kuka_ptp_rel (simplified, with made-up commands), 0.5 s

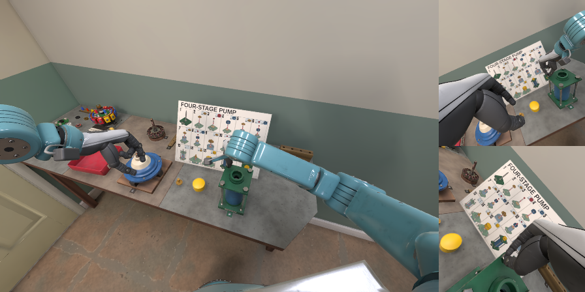R joints 44 27 -56 109 15 -93 65, 487 -126 195, 1 0 -100, 99 -16 1, 0, tips 12 39 122, 16 55 124, 7 44 66. L joints 68 59 -62 125 74 -62 45, 418 141 341, -14 -31 -94, -91 42 0, 15, tips 15 -26 125, 15 -68 126, 7 -44 74. Torso joints 425. Base. Camera 113 -16 683, 68 -14 -72, -20 -98 0

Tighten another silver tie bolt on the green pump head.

R: PTP_REL {A1 0.06, A2 0.01, A3 0.06, A4 0.08, A5 0.07, A6 -0.12, A7 -0.04}
R: GRIP(17.7)
R: SET_thumb({thumb_x 0.5, thumb_y -8.0, thumb_z 1.1})
R: SET_index({index_x -0.8, index_y 8.1, index_z 0.6})
R: SET_middle({middle_x 0.1, middle_y 0.5, middle_z 4.2})
L: GRIP(15.3)
